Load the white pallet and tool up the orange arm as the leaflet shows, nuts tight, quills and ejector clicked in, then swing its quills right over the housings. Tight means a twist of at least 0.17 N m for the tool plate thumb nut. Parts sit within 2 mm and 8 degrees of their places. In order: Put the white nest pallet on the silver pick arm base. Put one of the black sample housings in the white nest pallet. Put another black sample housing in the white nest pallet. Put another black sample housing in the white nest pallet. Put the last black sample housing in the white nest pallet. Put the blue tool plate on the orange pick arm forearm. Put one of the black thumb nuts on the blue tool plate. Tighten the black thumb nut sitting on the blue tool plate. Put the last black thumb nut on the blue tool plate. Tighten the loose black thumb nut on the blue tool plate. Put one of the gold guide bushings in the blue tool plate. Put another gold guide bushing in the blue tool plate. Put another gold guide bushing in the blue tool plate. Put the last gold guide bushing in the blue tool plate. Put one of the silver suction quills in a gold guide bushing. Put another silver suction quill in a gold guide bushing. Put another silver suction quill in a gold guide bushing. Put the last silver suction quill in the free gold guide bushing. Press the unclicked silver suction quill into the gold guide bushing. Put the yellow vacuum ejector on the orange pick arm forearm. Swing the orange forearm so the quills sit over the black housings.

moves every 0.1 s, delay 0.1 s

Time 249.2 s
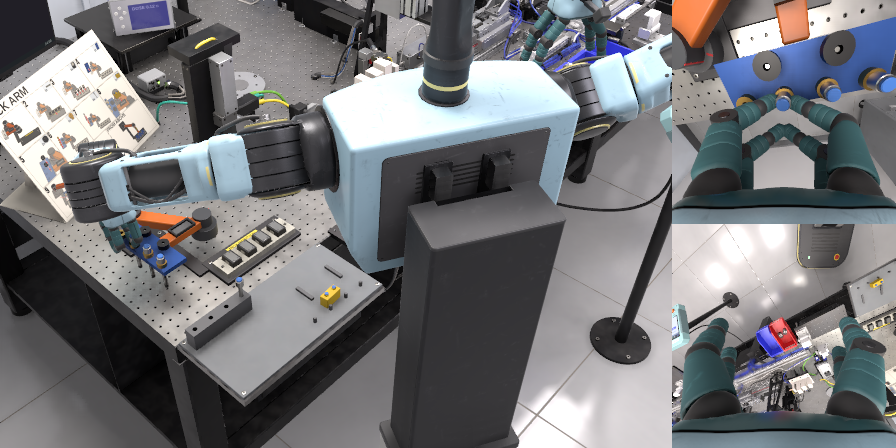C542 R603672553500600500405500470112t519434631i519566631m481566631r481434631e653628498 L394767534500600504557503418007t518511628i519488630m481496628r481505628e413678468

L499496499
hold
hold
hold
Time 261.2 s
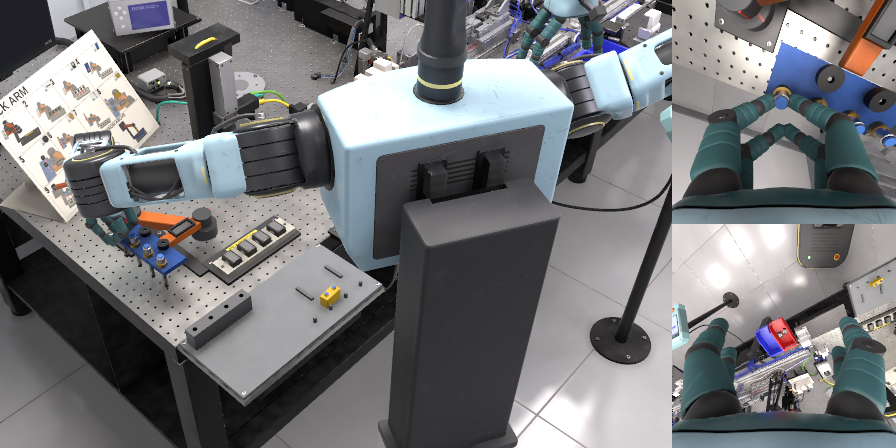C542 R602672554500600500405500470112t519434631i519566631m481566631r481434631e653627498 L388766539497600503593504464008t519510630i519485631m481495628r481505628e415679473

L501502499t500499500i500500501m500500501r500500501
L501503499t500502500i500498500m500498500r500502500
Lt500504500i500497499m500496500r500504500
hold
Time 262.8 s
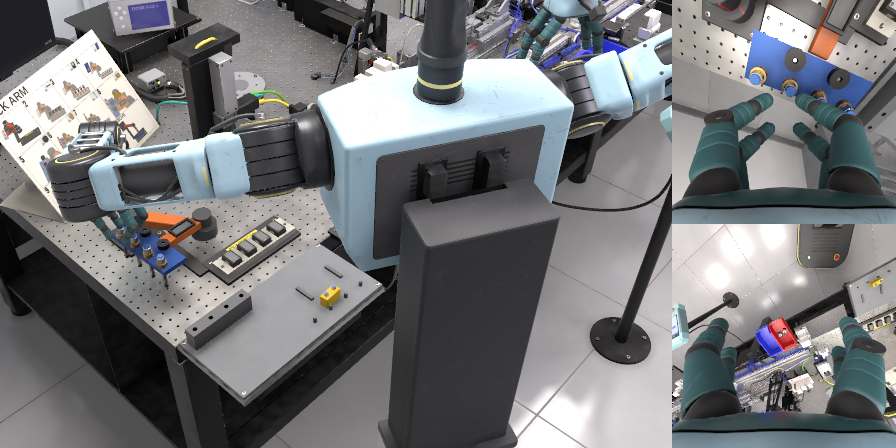C542 R602672554500600500405500470112t519434631i519566631m481566631r481434631e653627498 L395758533499600500593501464022t519519631i519481632m481482631r481519631e412674464

L502501498
L501500499500500500500
hold
hold
L501504499
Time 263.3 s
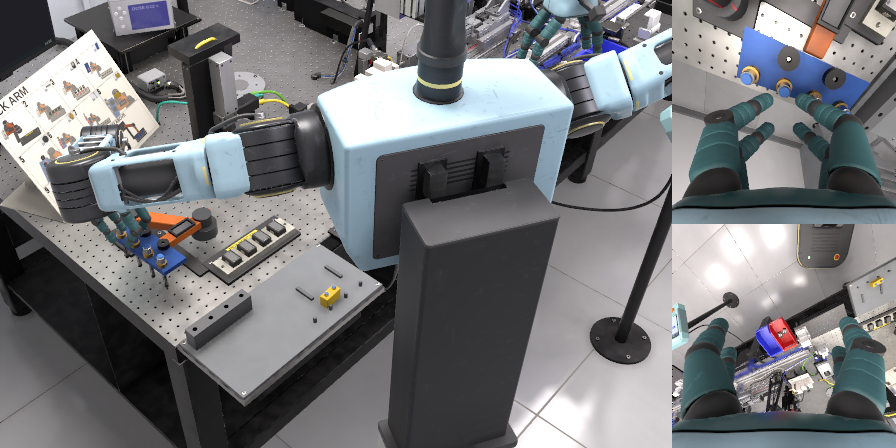C542 R602672554500600500405500470112t519434631i519566631m481566631r481434631e653627498 L396759533500600500593500464022t519519631i519481632m481481631r481519631e412674464

L501508500
L501512500
L501514500
L501513500
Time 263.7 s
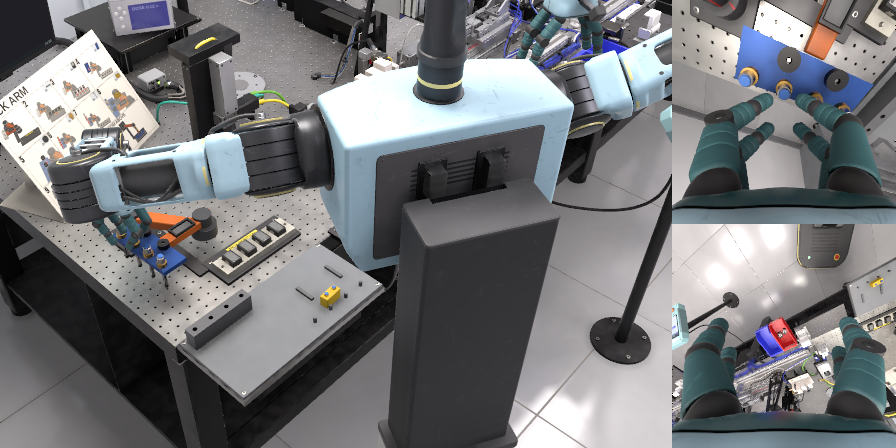C542 R602672554500600500405500470112t519434631i519566631m481566631r481434631e653627498 L396761533500600500593500464022t519519631i519481632m481481631r481519631e412675465

L501512499
L501508499
hold
hold
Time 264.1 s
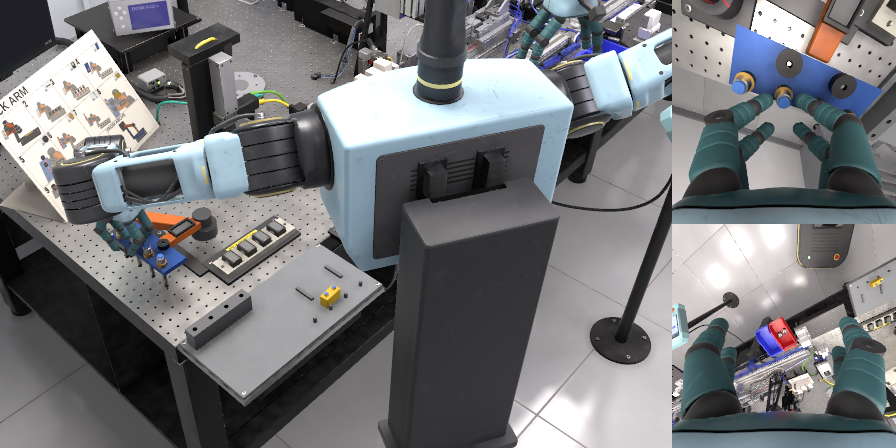C542 R602672554500600500405500470112t519434631i519566631m481566631r481434631e653627498 L396766533500600500593500464022t519519631i519481632m481481631r481519631e413677466

Lt500495500i500506499m500504500r500495500
hold
Lt500495500i500506500m500504500r500495500
Lt500495500i500505500m500504500r500495500
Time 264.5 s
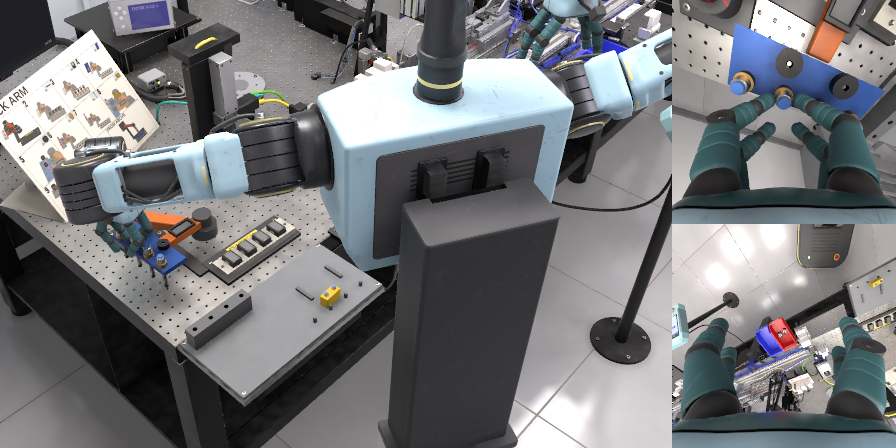C542 R602672554500600500405500470112t519434631i519566631m481566631r481434631e653627498 L396766533500600500593500464015t519516631i519484631m481483631r481516631e413677466

Lt499500500i500499500m500504500r500495500
Li500499499m500504500
Lt500495498i500507497m500504498r500496498
Lt501487495i500520492m500515493r500485493
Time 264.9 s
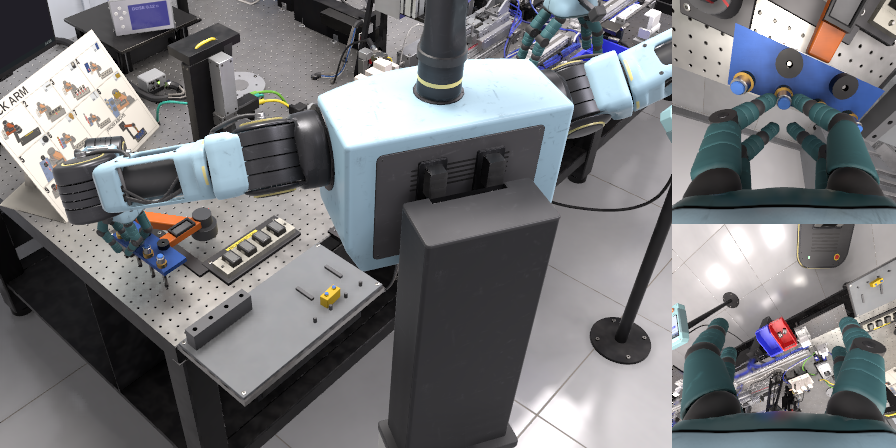C542 R602672554500600500405500470112t519434631i519566631m481566631r481434631e653627498 L396766533500600500593500464015t518515631i519484632m481488631r481510631e413677466

Lt501480491i500530485m500524486r500476485
Lt500479489i500532481m500524485r500476484
Li500531482m500522486
Lr500478486
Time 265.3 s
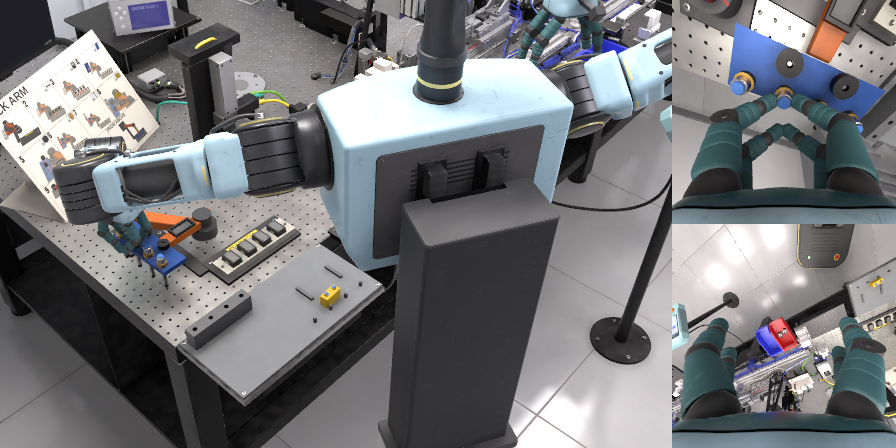C542 R601672554500600500405500470112t519434631i519566631m481566631r481434631e653627498 L396766533500600500593500464010t519513631i519487631m481494628r481504628e413677466

Lt500485493i500524488m500515492r500486492
Lt500491497i500516494m500506497r500494497
hold
hold
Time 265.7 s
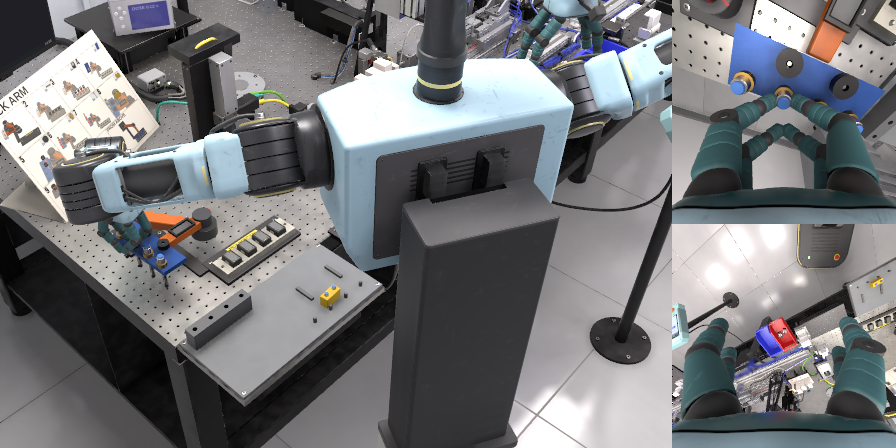C542 R602672554500600500405500470112t519434631i519566631m481566631r481434631e653627498 L396766533500600500593500464010t518512630i519487631m481494628r481505628e413677466

hold
hold
L501499499
hold
hold
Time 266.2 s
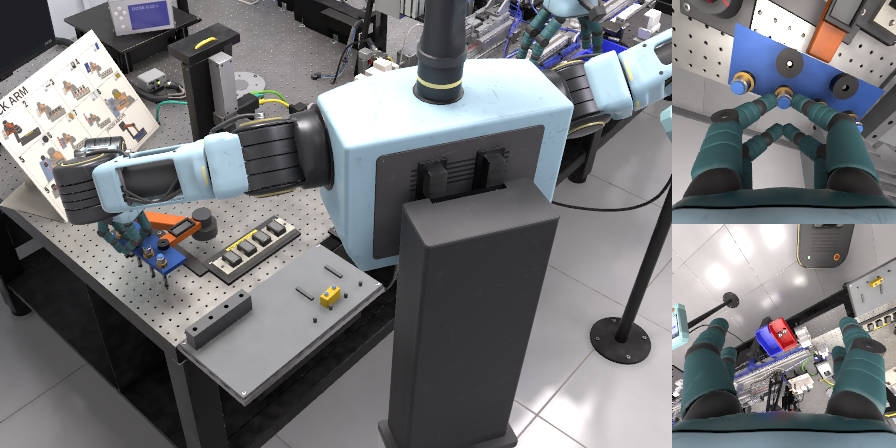C542 R602672554500600500405500470112t519434631i519566631m481566631r481434631e653627498 L396766533500600500593500464010t518513631i519487631m481493628r481505628e413677466

L501500499t500488495i501520491m500510495r500490495
L501501499t500487495i501521490m500511495r500489494
L501504499i501521490
L501506499i501521490
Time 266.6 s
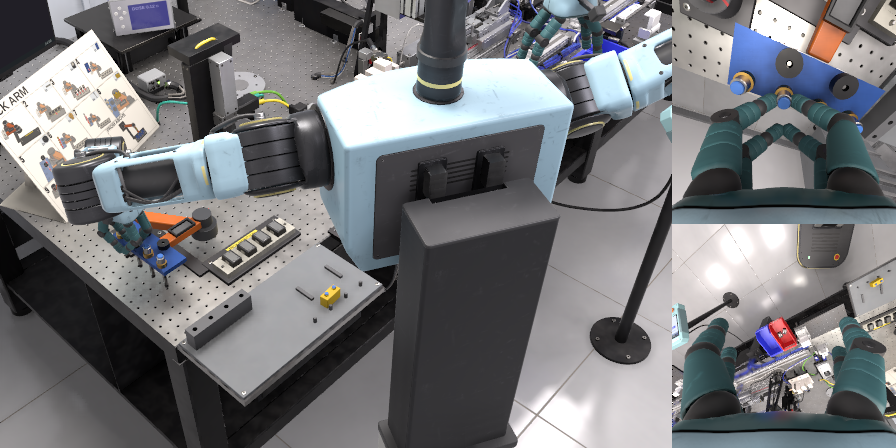C542 R602672554500600500405500470112t519434631i519566631m481566631r481434631e653627498 L396766533500600500593500464010t518513631i519487631m481493628r481505628e413677466

L501508499t500486494i501522489m500513494r500487493
L501510500t500484492i501526486m500516491r500484490
Lt500481491i501529483m500520488r500480488
Lt500479489i501534479m500524484r500476484
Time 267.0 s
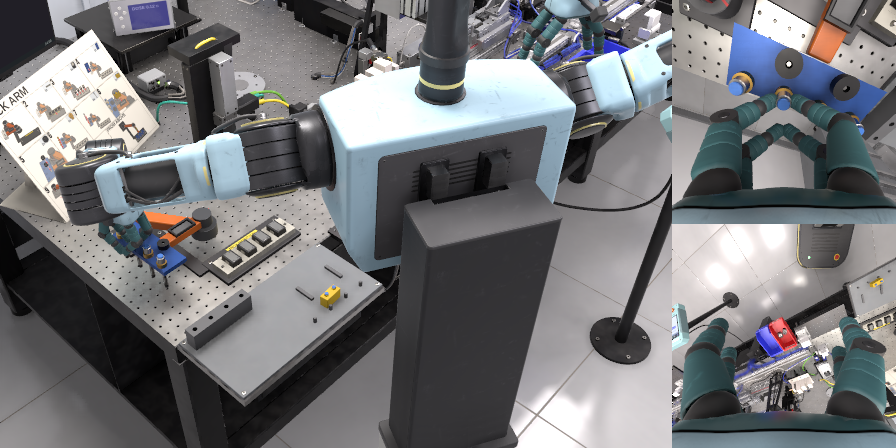C542 R602672554500600500405500470112t519434631i519566631m481566631r481434631e653627498 L396767533499600501594501465009t518512630i519487631m481494628r481505628e413677466

L501502500t500476487i501538475m500528481r500472480
L501497500t500474485i501540471m500531477r500470476
L501495500i501541471
L501494500m500530477
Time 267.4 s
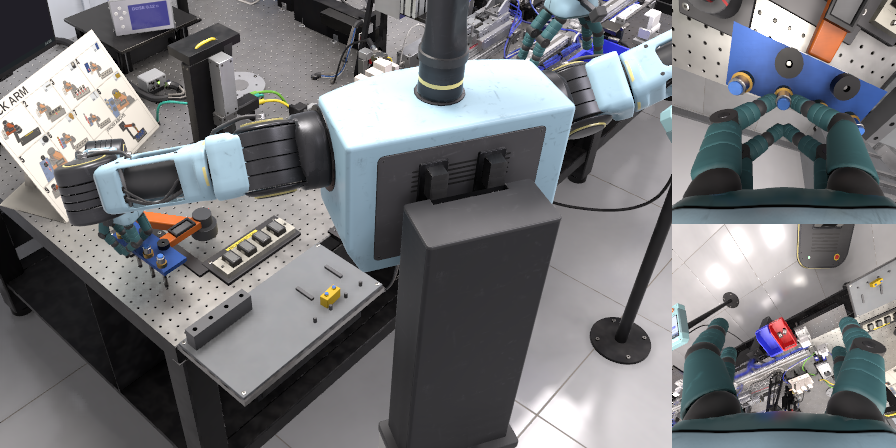C542 R602672554500600500405500470112t519434631i519566631m481566631r481434631e653627498 L396767533500600501594501465008t518512630i519487631m481494628r481504628e413677466

hold
Lt501479489i501535478m500524484r500476483
Lt501484493i501527485m500517490r500483490
L501498499t500488496i501522490m500511494r500488494
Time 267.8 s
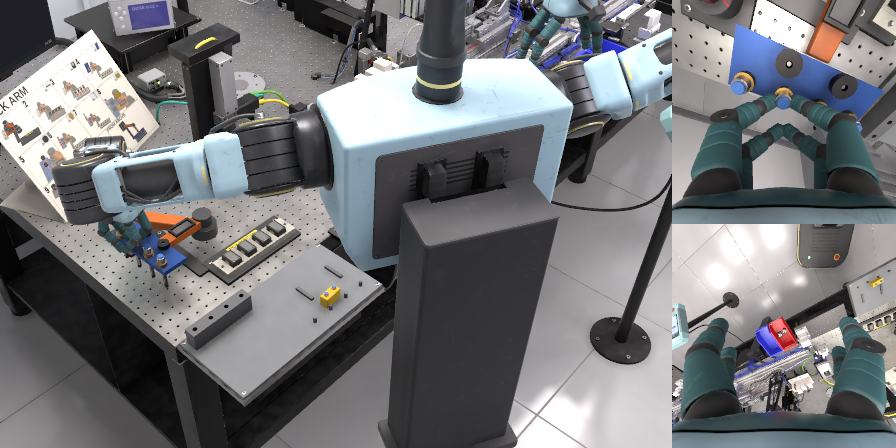C542 R602672554500600500405500470112t519434631i519566631m481566631r481434631e653627498 L396766533500600500593500464009t518512630i519487631m481494628r481504628e413677466

Li501522490
Li501522490
L501500499t500493497i501512495m500506497r500494497
L501502499t501500500i500500499m500501500r500500499
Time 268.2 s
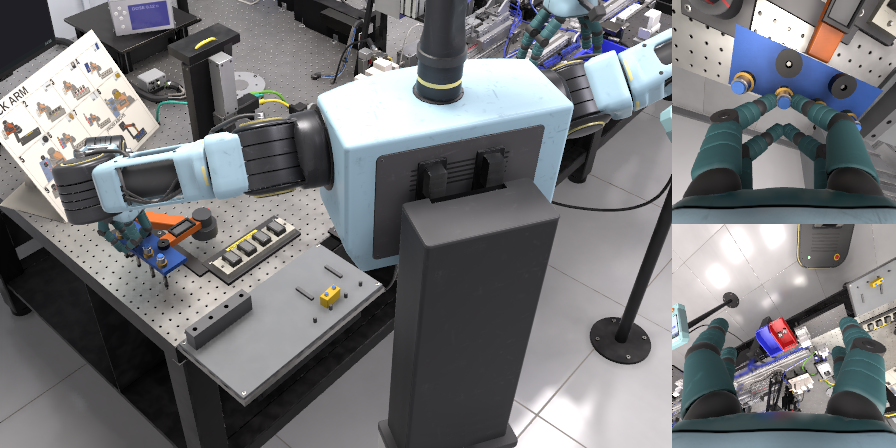C542 R602672554500600500405500470112t519434631i519566631m481566631r481434631e653627498 L396765533500600500593500464010t518513631i519487631m481494628r481505628e413676466

L501503499t501502500i500498500m500498500r500502500
Lt500503500i500497500m500497500r500503500
hold
Lm500498500
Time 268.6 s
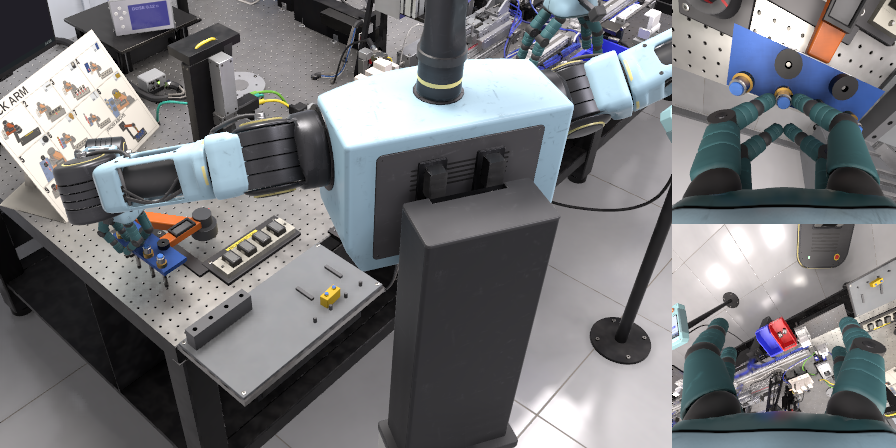C542 R602672554500600500405500470112t519434631i519566631m481566631r481434631e653627498 L396766533500600500593500464016t518515631i519484631m481491628r481507628e413677466

L500495499m500498500r500503500
L500487499m500496502r500506502
L502474499500501500500t500505500i500495500m500490502r500512502
L507459498500502500500t500506500m500490502r500511502
